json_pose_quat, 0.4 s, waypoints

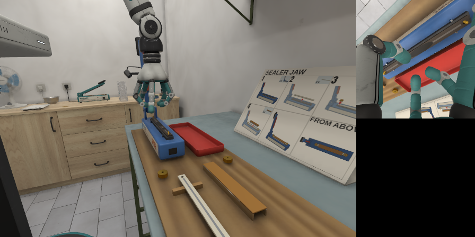R 534 -3 152, -1 0 -100, 99 11 -1, 33, tips 0 -25 132, 111 -36 131, 14 19 133, -14 20 132, -110 -35 132. Camera 473 -615 266, 22 94 -25, 97 -24 -4
{"arm": {"position": [0.534, -0.003, 0.152], "rotation": [0.004, -0.667, -0.745, 0.005], "gripper": 0.033, "thumb": [0.000, -0.025, 0.132], "index": [0.111, -0.036, 0.131], "middle": [0.014, 0.019, 0.133], "ring": [-0.014, 0.020, 0.132], "little": [-0.110, -0.035, 0.132]}}

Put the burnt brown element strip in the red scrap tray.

{"arm": {"position": [0.534, -0.002, 0.141], "rotation": [0.004, -0.667, -0.745, 0.003], "gripper": 0.032, "thumb": [0.000, -0.025, 0.133], "index": [0.113, -0.036, 0.128], "ring": [-0.014, 0.019, 0.133], "little": [-0.113, -0.037, 0.129]}}
